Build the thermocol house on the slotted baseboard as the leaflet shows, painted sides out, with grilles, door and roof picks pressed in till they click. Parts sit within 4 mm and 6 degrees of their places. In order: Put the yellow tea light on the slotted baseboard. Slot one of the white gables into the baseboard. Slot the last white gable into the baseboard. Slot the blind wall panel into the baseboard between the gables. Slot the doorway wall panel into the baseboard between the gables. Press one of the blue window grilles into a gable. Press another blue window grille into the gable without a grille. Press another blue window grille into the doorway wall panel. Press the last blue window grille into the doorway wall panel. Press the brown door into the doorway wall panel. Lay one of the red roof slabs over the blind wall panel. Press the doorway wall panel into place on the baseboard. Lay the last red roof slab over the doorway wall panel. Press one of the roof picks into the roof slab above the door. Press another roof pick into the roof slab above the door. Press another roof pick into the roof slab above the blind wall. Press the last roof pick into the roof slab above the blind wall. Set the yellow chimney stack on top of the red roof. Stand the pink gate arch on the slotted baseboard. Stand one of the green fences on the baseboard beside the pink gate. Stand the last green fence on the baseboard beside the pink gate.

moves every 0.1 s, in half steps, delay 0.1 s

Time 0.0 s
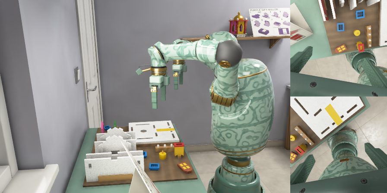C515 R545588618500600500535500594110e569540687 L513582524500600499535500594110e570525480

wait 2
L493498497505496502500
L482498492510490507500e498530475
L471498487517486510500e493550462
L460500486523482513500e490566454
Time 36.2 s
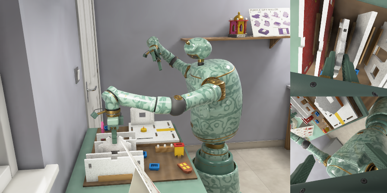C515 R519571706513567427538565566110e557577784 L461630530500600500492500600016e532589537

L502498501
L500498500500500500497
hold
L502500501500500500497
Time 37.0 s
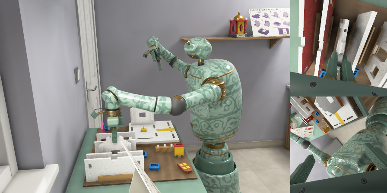C515 R519571705513567427538565566110e557577784 L462629530500600500492500600007e531588537

L502446501
L503434499
L501430498
L500436500
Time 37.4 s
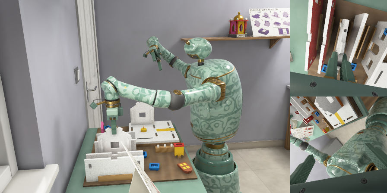C515 R519571706513567427538565566110e557577784 L462617530500600500492500600007e530583538

L502450501
L502466501
L500484500
L500494500
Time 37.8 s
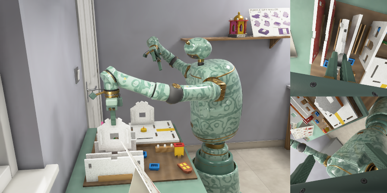C515 R519571706513567427538565566110e557577784 L461608530500600501492499600007e528576542

hold
hold
L503482499
L503462499
L502446501
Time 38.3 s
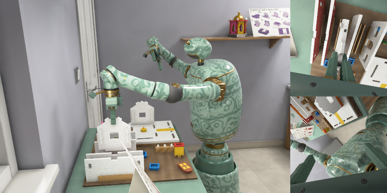C515 R519571705513567427538565566110e557578784 L462606530500600501492499600007e528575542

L502440501
L502450501
L502464501
L501482498
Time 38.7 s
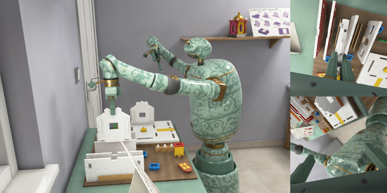C515 R519571706513567427538565566110e557577784 L462595530500600501493499600007e526567548

L500494500
hold
hold
B500501500
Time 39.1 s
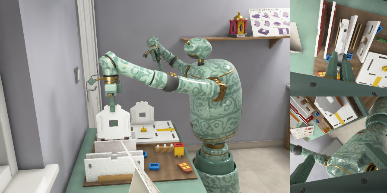C515 R519571706513567427538565566110e557577784 L461593530500600501493499600007e525565551

B500509500
B501523500
L501502492500500500500 B501536500
B501541500
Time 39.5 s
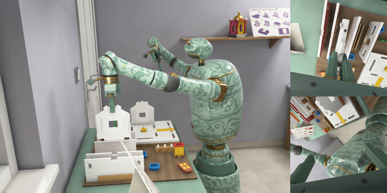C515 R519571697513567427538565566110e558578775 L462592522500600500493500600007e525565542

B501538500
L502496505 B501528500
B500513500
hold
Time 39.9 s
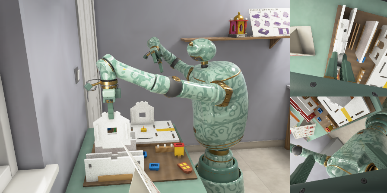C515 R520571683513567427538565566110e558577763 L462593508500600501493499600007e526565530

hold
hold
hold
hold
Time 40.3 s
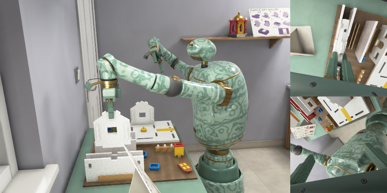C515 R520571685513567427538565566110e558577763 L462593509500600500493500600007e526565529

hold
hold
hold
hold
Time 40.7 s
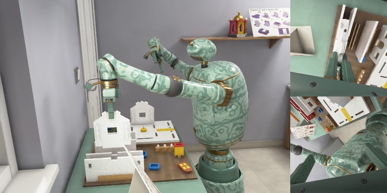C515 R520571684513567427538565566110e558577763 L463593509500600500493500600007e526565529

L505494513500514500500
L512488527500530500500
L520484539500544500500e528498462
L523482552500554500500e529486465
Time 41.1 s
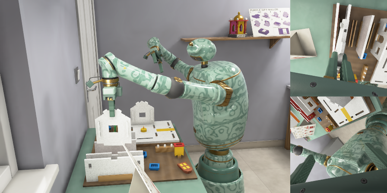C515 R520571684513567427538565566110e558577763 L464591513499600500508500600007e528566526

Re501500498 L525484557499560497500e528478473
Re501500498 L525486557499562497500e523476482
L526488560501564498500e521474488
L526492560501562498500e519476491
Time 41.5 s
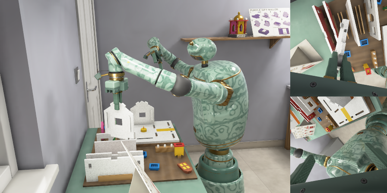C515 R520571684513567427538565566110e558578763 L470588527499600499557501582007e535561520

L524494559501562498500e516482494
L524494559501562498500e511490496
L525496557501562498500e505496498
Re506494501 L525502557501562498500e503498499
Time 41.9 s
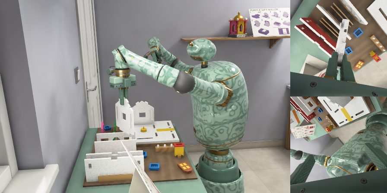C515 R520571684513567427538565566110e557578762 L474587539499600499585501553007e537558519

L524506559501562498500e502494501
L524506559499562497500
L526508560498562499500
L524514559501562498500e494506504
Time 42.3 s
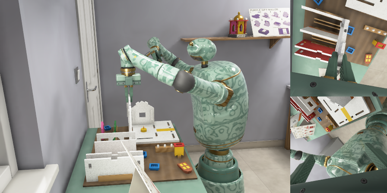C515 R520571684513567427538565566110e558577763 L480588554499600498600501501007e537558519

L523516556501562498500
L525518557501560498500
L526522560501562498500
L524524559498562499500
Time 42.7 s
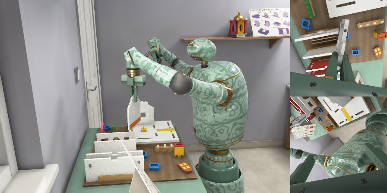C515 R520571684513567427538565566110e558577763 L485593567499600499589500455007e534561521

L523526556498560499500e482512516
L524528559501562498500
L526530560501562498500
L526534560499562497500
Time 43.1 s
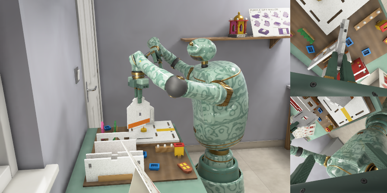C515 R520571684513567427538565566110e558577763 L490599579499600499559499419007e529566525

L524538559499562497500
L525542557501560498500
L521554547500550500500e480538520
L517564536500540500500
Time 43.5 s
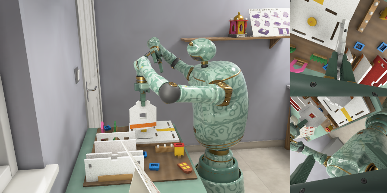C515 R520571684513567427538565566110e558577763 L495609591499600498518498402007e523574530

L510558522501522498500
L505546509501508498500
L502524501
hold
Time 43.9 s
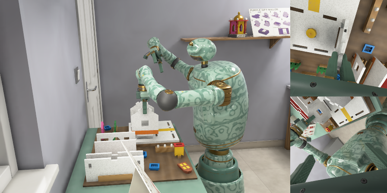C515 R520571684513567427538565566110e558577763 L496620594500600498507498400007e522582532

hold
hold
L496508500501498498500
L494518499502498496500
L496526500
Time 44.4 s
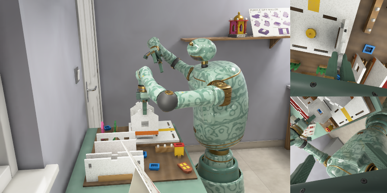C515 R520571684513567427538565566110e558577763 L495621594501600499508499400007e521584532

L498526499
L500516500
hold
hold
